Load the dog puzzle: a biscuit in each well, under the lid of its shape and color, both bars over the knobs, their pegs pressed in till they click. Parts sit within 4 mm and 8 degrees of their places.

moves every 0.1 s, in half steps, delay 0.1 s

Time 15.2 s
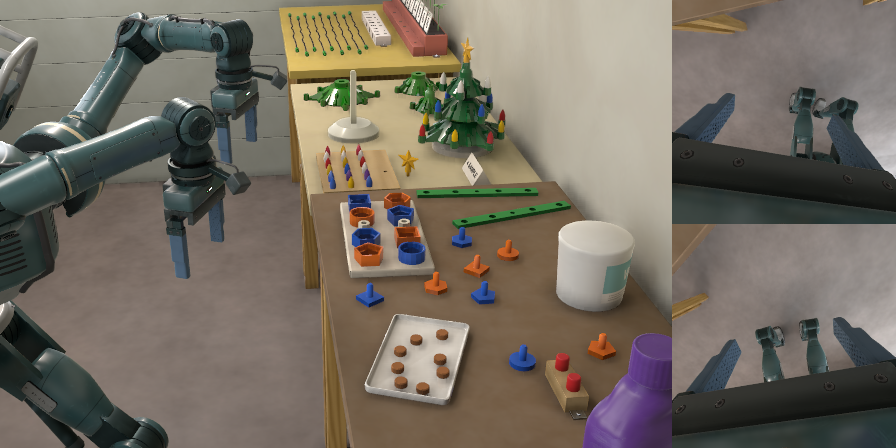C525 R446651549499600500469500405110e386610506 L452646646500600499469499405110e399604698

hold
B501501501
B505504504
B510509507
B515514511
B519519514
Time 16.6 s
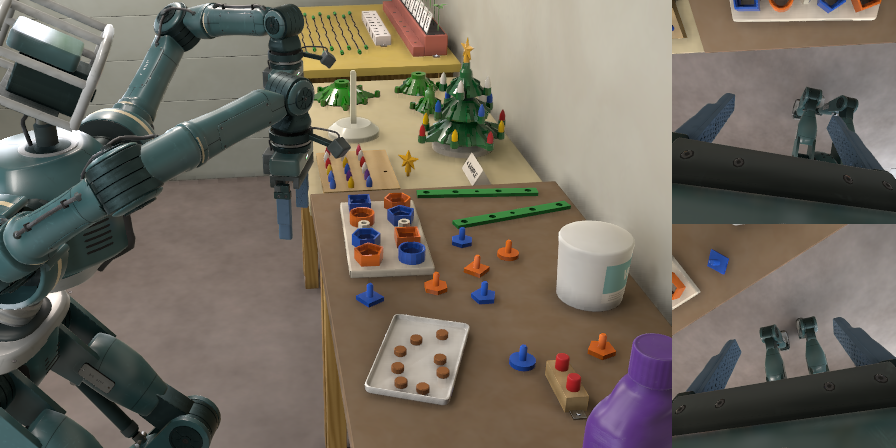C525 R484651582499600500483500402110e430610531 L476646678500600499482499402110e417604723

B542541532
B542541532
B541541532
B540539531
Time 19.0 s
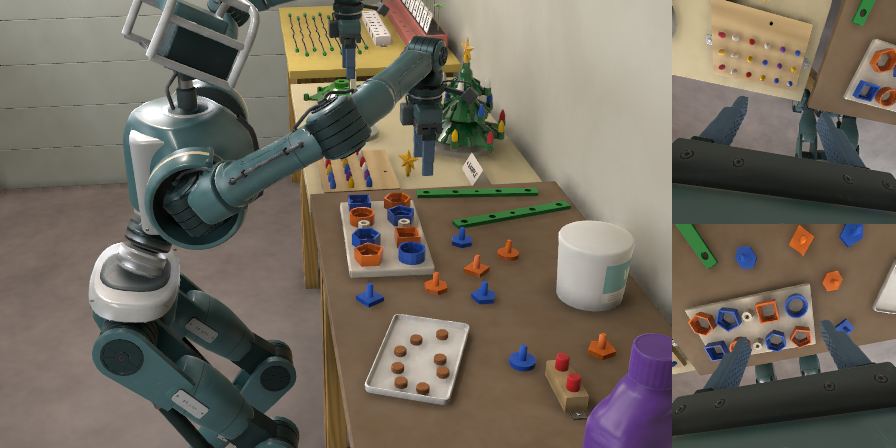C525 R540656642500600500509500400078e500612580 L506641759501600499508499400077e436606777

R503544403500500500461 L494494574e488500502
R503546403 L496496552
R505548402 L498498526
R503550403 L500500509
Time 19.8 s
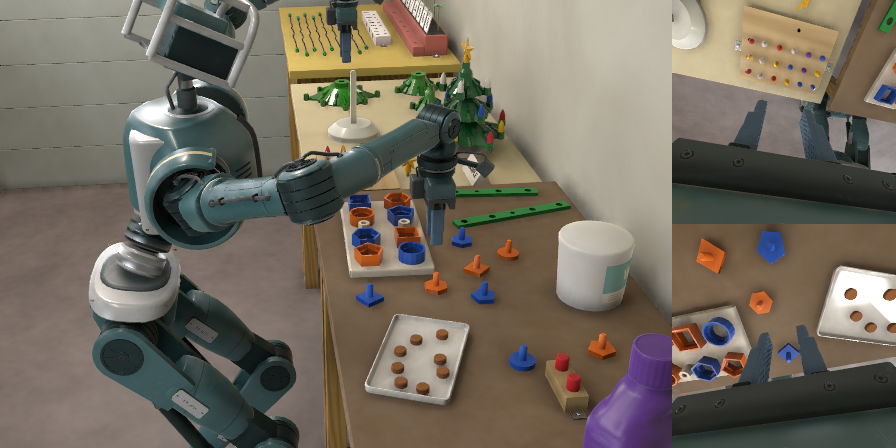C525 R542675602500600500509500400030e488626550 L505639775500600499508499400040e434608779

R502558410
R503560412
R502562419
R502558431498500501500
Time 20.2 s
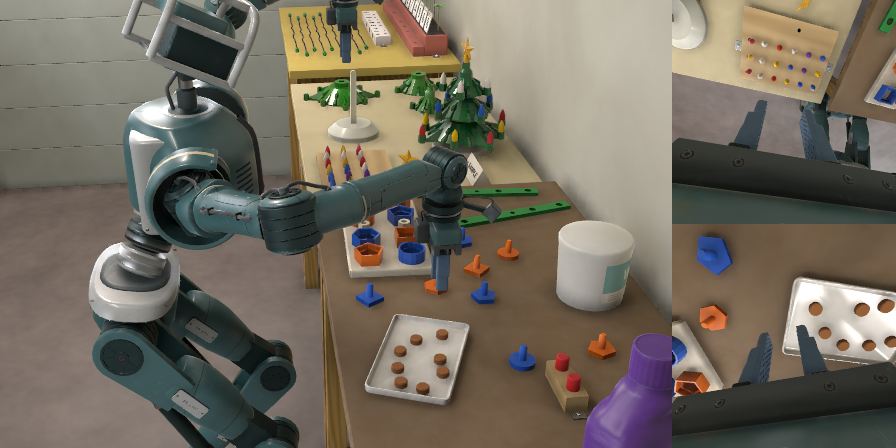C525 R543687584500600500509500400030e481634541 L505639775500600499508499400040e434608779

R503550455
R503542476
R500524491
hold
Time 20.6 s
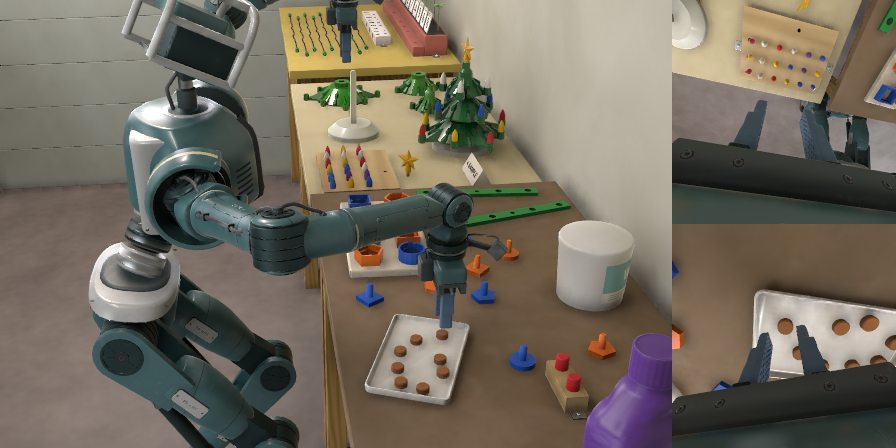C525 R544698573499600500509500400030e478639537 L505639775500600499508499400040e434608779

hold
hold
R503512501
R503524501502500499500
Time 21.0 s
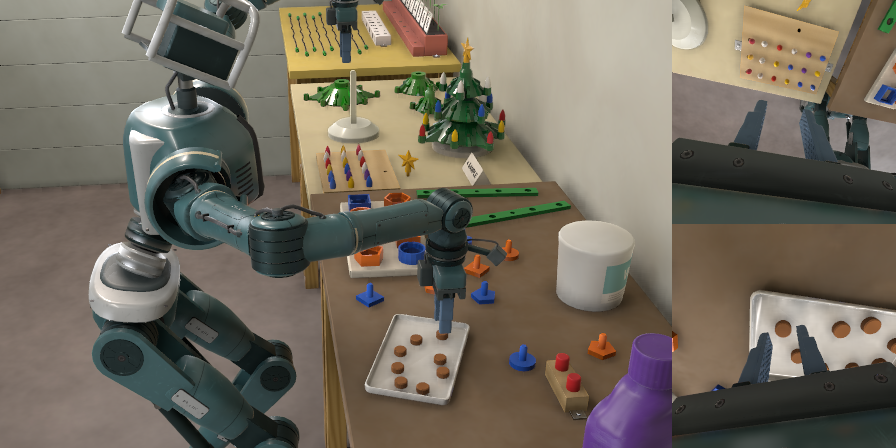C525 R544699573499600500509500400030e478640537 L505639775500600499508500400040e434608779

R503528501
R500522500
R501512502
hold
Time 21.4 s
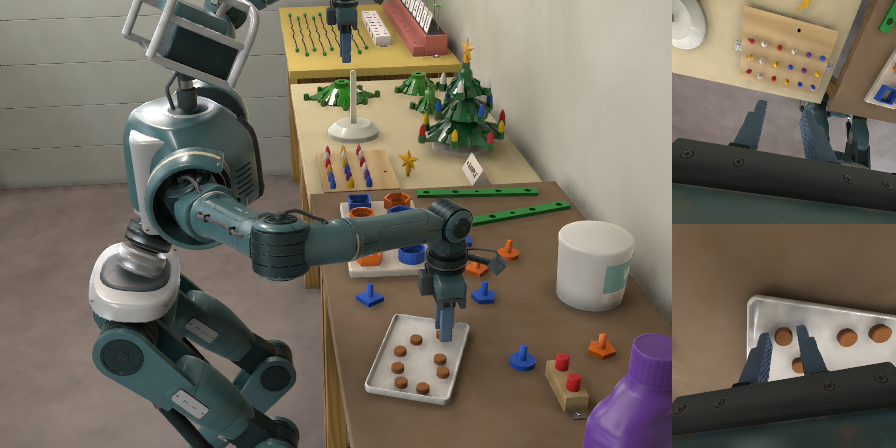C525 R544704573500600500509500400030e478641537 L505639775500600500508500400040e434608779

hold
R500500500500500500497
R500500500500500500496
hold
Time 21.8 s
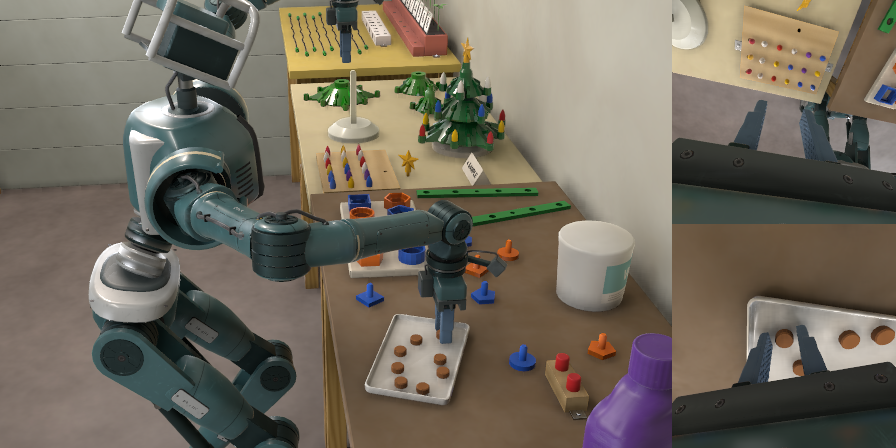C525 R544704573500600500509500400027e478641537 L505639775500600500508500400040e434608779

R500500500500500500497
hold
R500500500500500500497
hold
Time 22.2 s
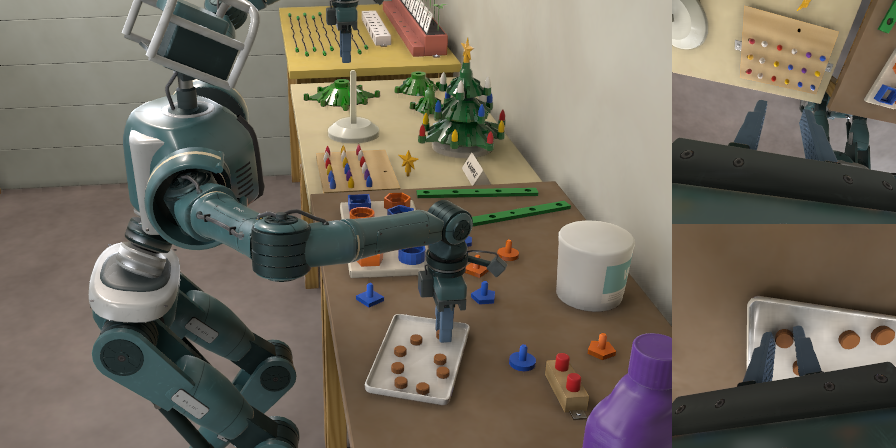C525 R544704573500600500509500400023e478641537 L505639775500600500508500400040e434608779

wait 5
R500500500500500500497
R500500500500500500496
R500500500500500500509
R500500500500500500497
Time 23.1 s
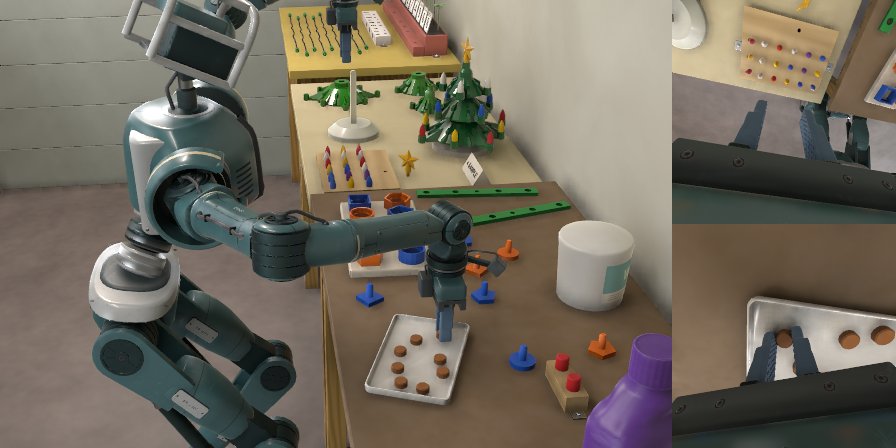C525 R544704573500600500509500400019e478641537 L505639775500600500508500400040e434608779

R500500500500500500496
R500500500500500500509
R500500500500500500497
hold
R500500500500500500509
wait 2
R497482511e502486504
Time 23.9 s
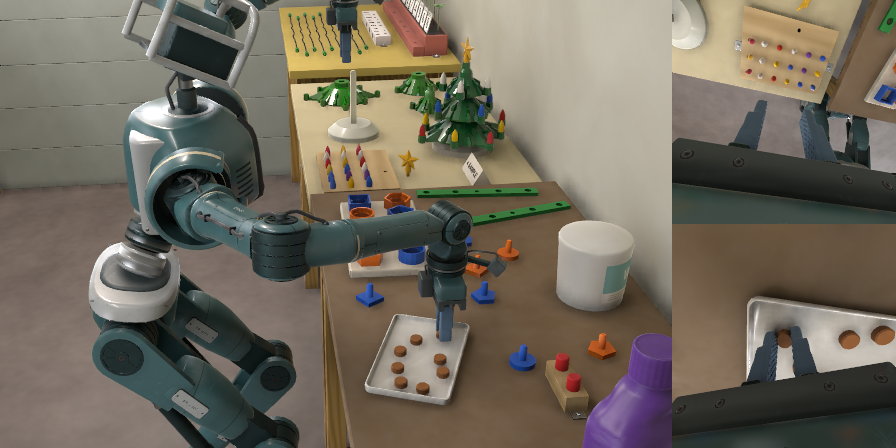C525 R544704573500600500509500400018e478641537 L505639775500600500508500400040e434608779

R494464526
R485456558
R479462584
R474468600
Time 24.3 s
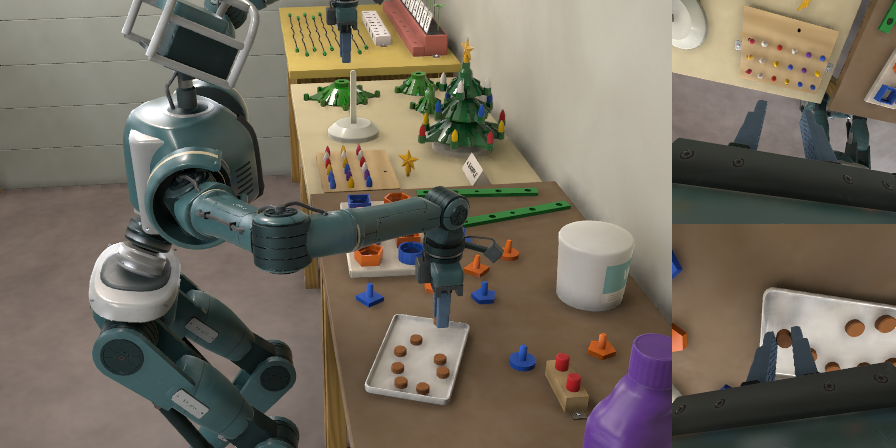C525 R543699579500600500509500400018e479638538 L505639775500600500508500400040e434608779

R474472604501500502500e534470534
R474476604
R475478606
R473480607
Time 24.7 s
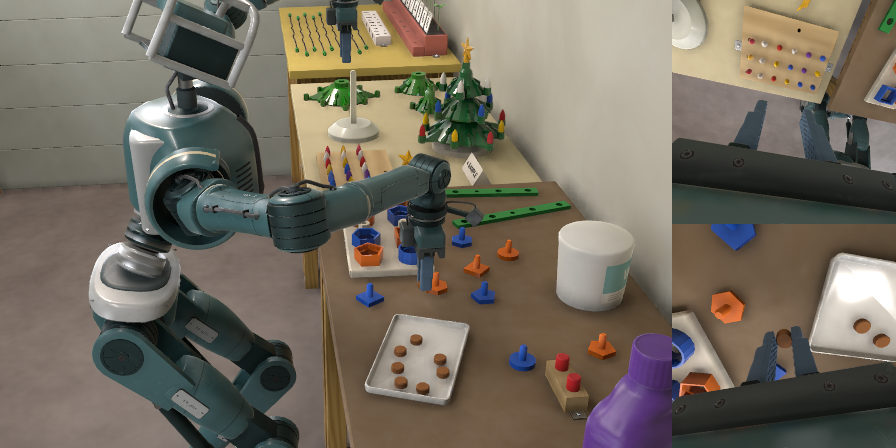C525 R537693600499600500509500400018e486633545 L505639775500600500508500400040e434608779

R472482605e542470557
R472484605e540468562
R473486607e541472569
R473486607e540476574
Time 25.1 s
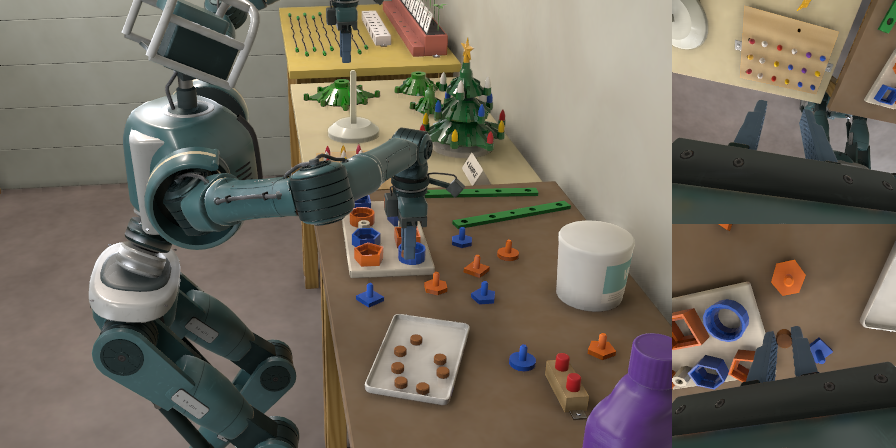C525 R531689622499600500509500400018e495627556 L505639775500600500508500400040e434608779

R473488607e538478580
R473490607e534480584
R473492607e529482589
R473492607500500500500
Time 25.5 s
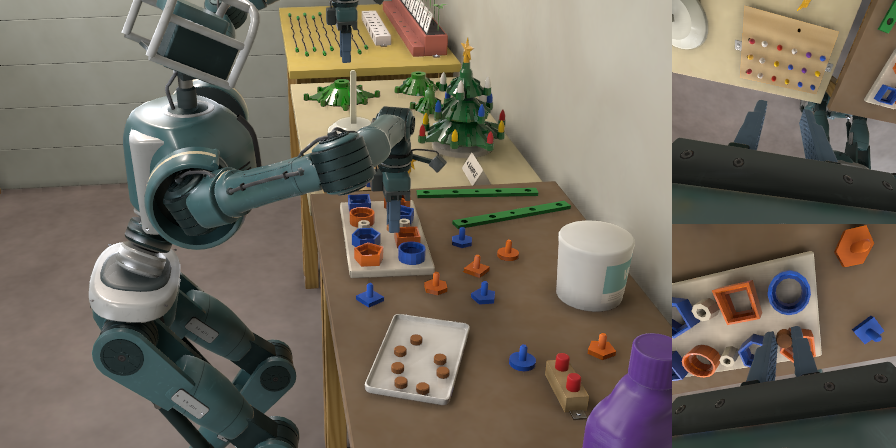C525 R525687644499600500509500400018e502622573 L505639775500600500508500400040e434608779

R473494607
R472498605
R472500605
R473502607e504498602
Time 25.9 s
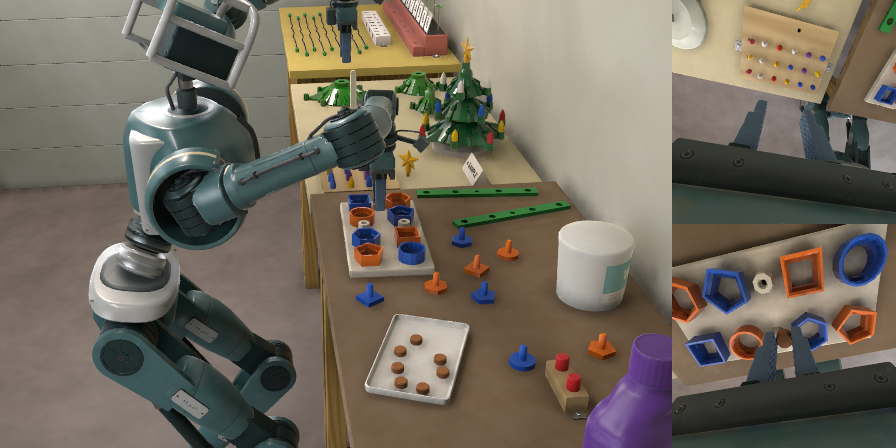C525 R519685666499600499509499400018e507620593 L505639775500600500508500400040e434608779

R473506607e498500603
R474514600e494508599
R477522589e492516588
R486528562
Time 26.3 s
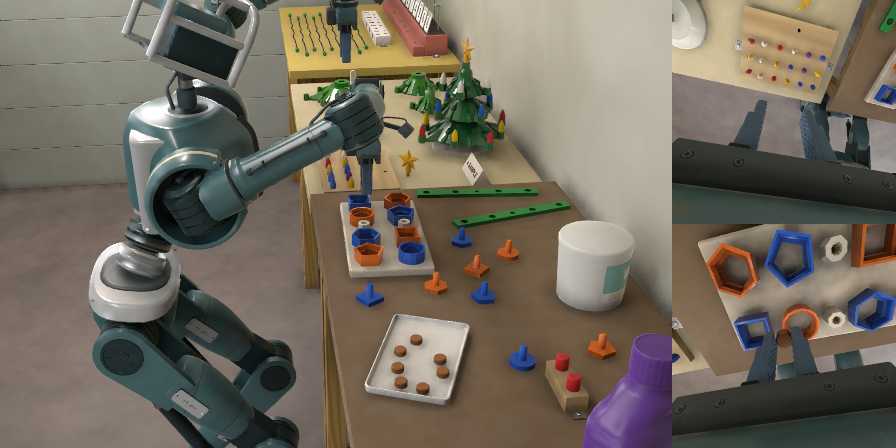C525 R513687688499600499509499400018e507620614 L505639775500600500508500400040e434608779

R491532534
R497522511
R499508503
hold
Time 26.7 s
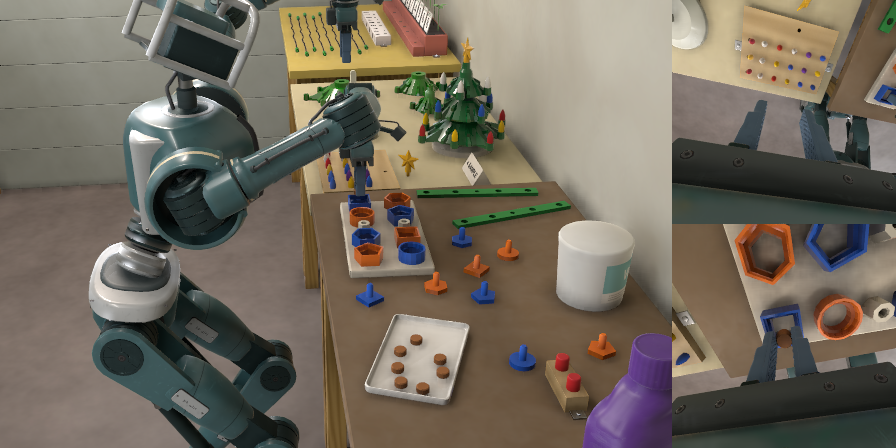C525 R511692697499600499509500400018e506624623 L505639775500600500508500400040e434608779

hold
R500508500
R500516500
R500518500
R500514500
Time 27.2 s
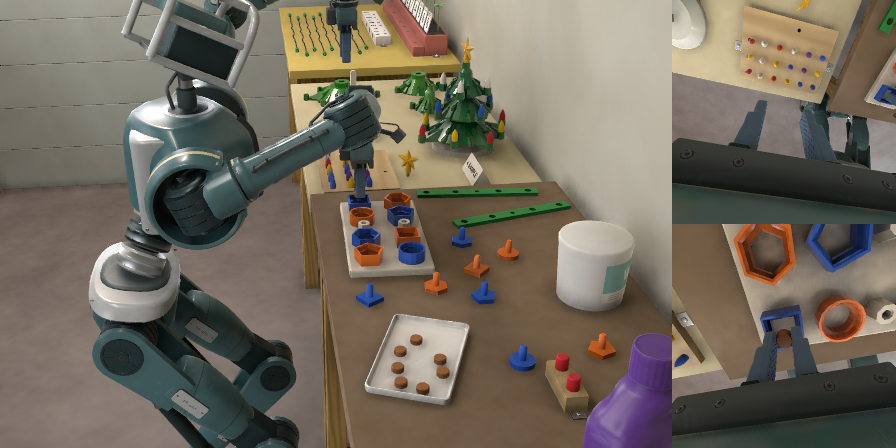C525 R511694697499600500509500400018e506625623 L505639775500600500508500400040e434608779

R500510500
R500504500500500500510
R500500500500500500508
hold
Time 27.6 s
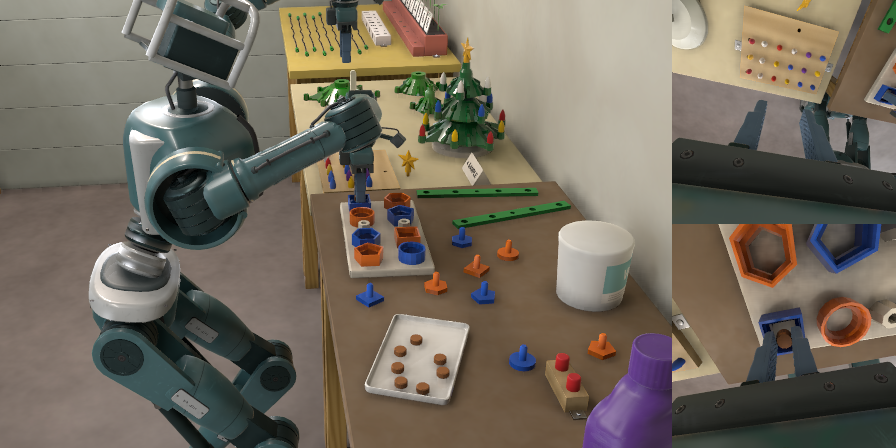C525 R511696697499600500509500400018e507626623 L505639775500600499508499400040e434608779

hold
hold
hold
hold
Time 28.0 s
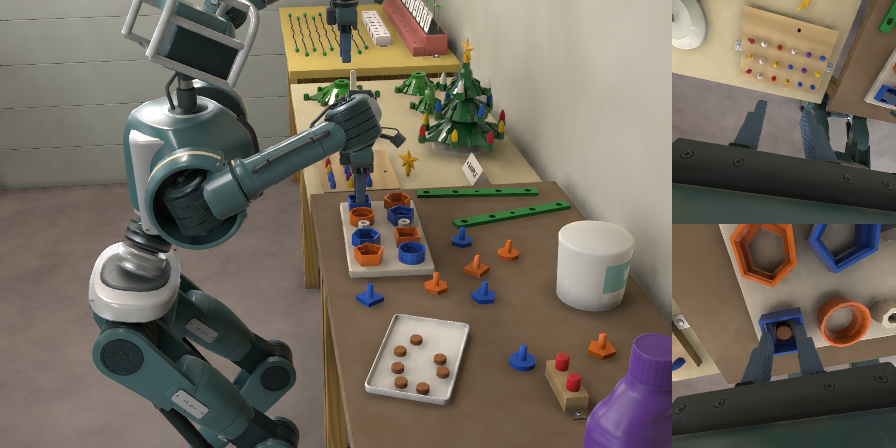C525 R511696697499600500509500400026e507625623 L505639775500600499508499400040e434608779

R502486483
R506472460500500500504
R511468431
R514474407
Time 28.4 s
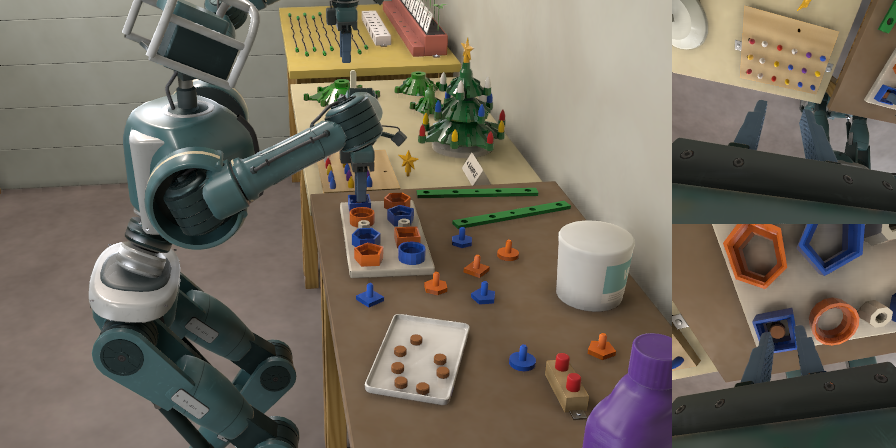C525 R511693693499600500509500400028e507624619 L505639775500600499508499400040e434608779

R516480394e500478398
R517484391
R517488391
R519492390
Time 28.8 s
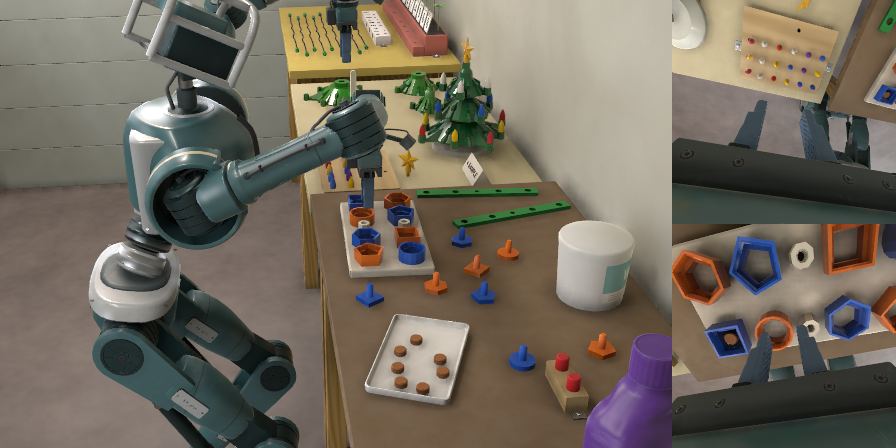C525 R515689673500600500509500400030e507620599 L505639775500600499508499400040e434608779

R519494390
R517496391e471504402
R515498392e465506405
R517498391e460512408
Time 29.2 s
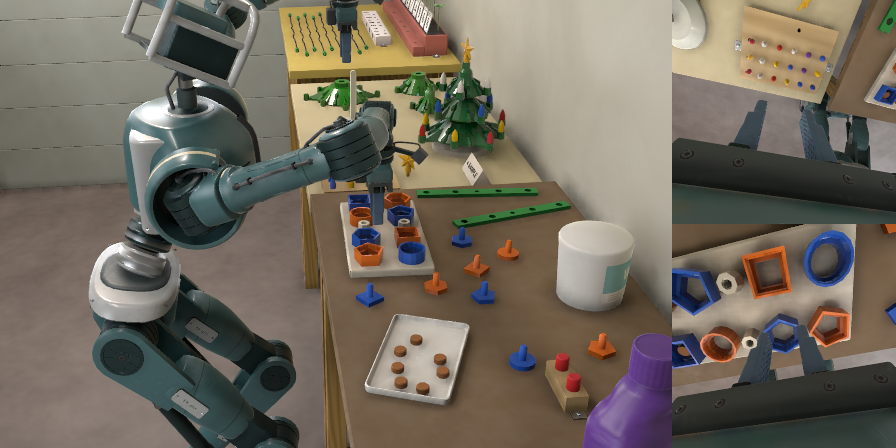C525 R519687650499600500509500400030e503621577 L505639775500600499508499400040e434608779

R517500391e457518412
R517504391e453522416
R517504391e450526420
R517506391e447528426
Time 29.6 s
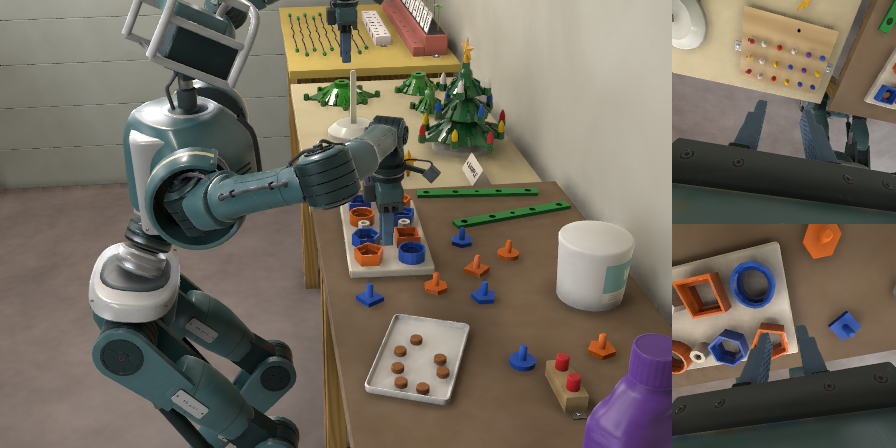C525 R523687628499600500509500400030e494624558 L505639775500600499508499400040e434608779

R517506391e446530433
R517508391e445532439
R517510391e447534447
R517514391e449532455
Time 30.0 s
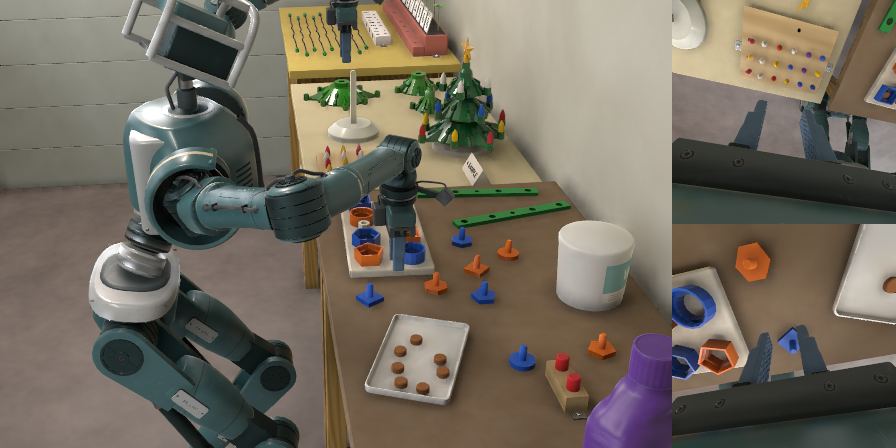C525 R526689605499600500509500400030e483630543 L505639775500600499508499400040e434608779

R518516393
R518518393
R515524401
R513528414
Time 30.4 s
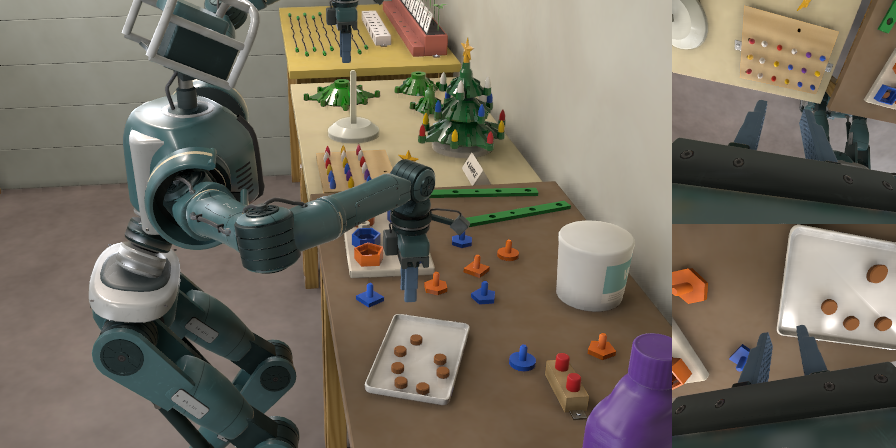C525 R530692583499600500509500400030e473638534 L505639775500600499508499400040e434608779

R509534441
R504534466
R502522487
hold
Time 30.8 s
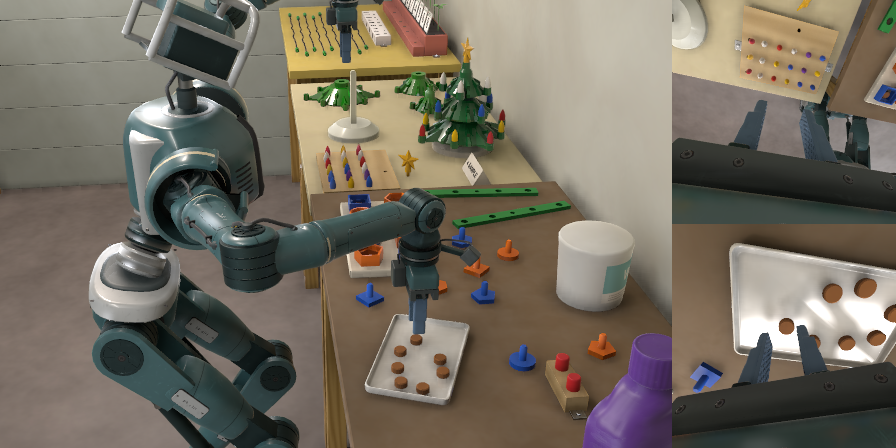C525 R532698570499600500509500400030e468642531 L505639775500600499508499400040e434608779

hold
hold
R498510501
R498522501
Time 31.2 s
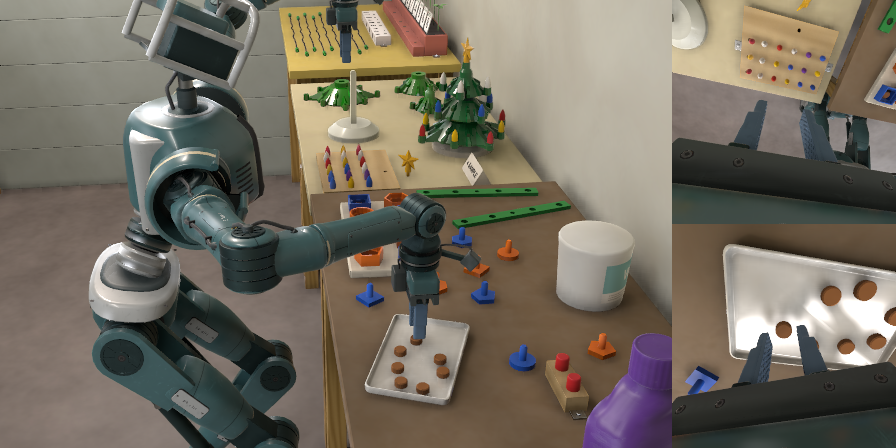C525 R532699569499600500509500400030e468643531 L505639775500600499508500400040e434608779

R498526501
R501522502
R500512500
hold
